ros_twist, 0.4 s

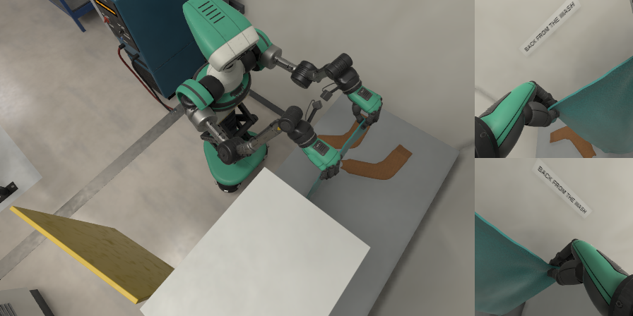R 657 -172 1297, 35 0 -94, 94 -1 35, 0, tips 15 41 125, 21 51 126, 4 49 126, -12 48 122, -27 49 110. L 657 47 1296, 34 1 -94, -94 0 -34, 0, tips 14 -44 124, 22 -52 126, 3 -50 127, -12 -47 122, -28 -49 110. Base. Camera 637 -535 1993, -30 27 -91, 75 66 -5

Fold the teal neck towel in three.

right_twist: {linear: {x: 0.000, y: 0.000, z: 0.000}, angular: {x: 0.00, y: 0.00, z: 0.00}}
right_gripper: {position: 0.001}
right_thumb: {thumb_x: 0.000, thumb_y: 0.000, thumb_z: 0.000}
right_index: {index_x: 0.000, index_y: 0.000, index_z: 0.000}
right_middle: {middle_x: 0.000, middle_y: 0.000, middle_z: 0.000}
right_ring: {ring_x: 0.000, ring_y: 0.000, ring_z: 0.000}
right_little: {little_x: 0.000, little_y: 0.000, little_z: 0.000}
left_twist: {linear: {x: 0.000, y: 0.000, z: 0.000}, angular: {x: 0.00, y: 0.00, z: 0.00}}
left_gripper: {position: 0.000}
left_thumb: {thumb_x: 0.000, thumb_y: 0.000, thumb_z: 0.000}
left_index: {index_x: 0.000, index_y: 0.000, index_z: 0.000}
left_middle: {middle_x: 0.000, middle_y: 0.000, middle_z: 0.000}
left_ring: {ring_x: 0.000, ring_y: 0.000, ring_z: 0.000}
left_little: {little_x: 0.000, little_y: 0.000, little_z: 0.000}
cmd_vel: {linear: {x: 0.000, y: 0.000}, angular: {z: 0.000}}
